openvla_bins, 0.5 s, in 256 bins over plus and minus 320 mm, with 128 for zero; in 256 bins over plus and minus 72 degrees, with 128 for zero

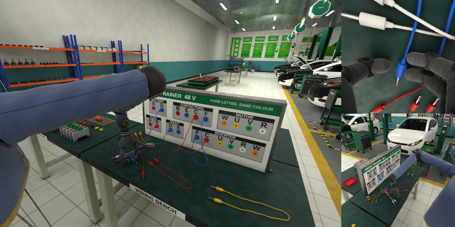R -257 306 1008, 13 96 24, 60 -27 76, 25, tips 0 -25 159, 15 23 159, -15 23 160. Base. Camera 642, 1 -94 -34

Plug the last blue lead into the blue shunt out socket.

131 127 130 128 130 128 27 128 130 128 128 125 127 128 126 128 128 128 128
